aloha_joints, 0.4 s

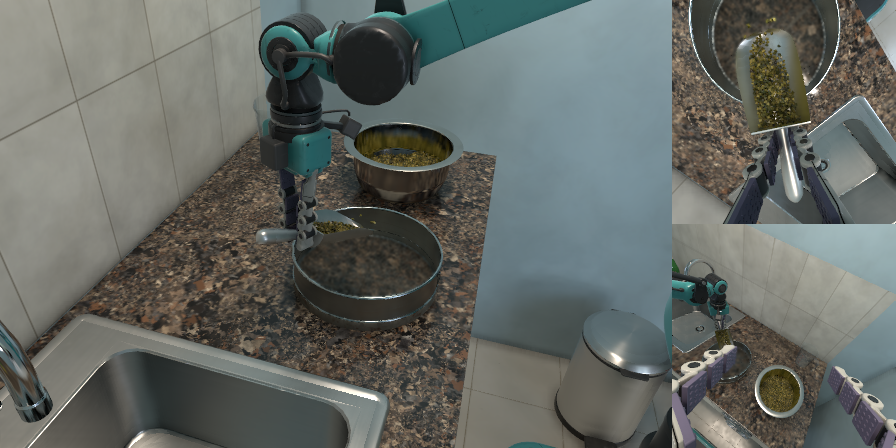R joints 37 -28 80 55 62 102, 446 -262 577, 81 28 -51, 38 -92 9, 116. L joints -2 49 117 -2 90 63, 690 161 167, 0 3 -100, -87 49 2, 16. Torso joints 303. Camera 462 721 599, 24 -79 -57, -95 -30 1
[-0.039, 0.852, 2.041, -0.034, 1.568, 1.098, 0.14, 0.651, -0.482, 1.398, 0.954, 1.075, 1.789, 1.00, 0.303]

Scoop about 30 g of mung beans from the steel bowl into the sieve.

[-0.190, 0.773, 2.215, -0.386, 1.451, 1.266, 0.00, 0.651, -0.482, 1.399, 0.954, 1.075, 1.788, 1.00, 0.303]
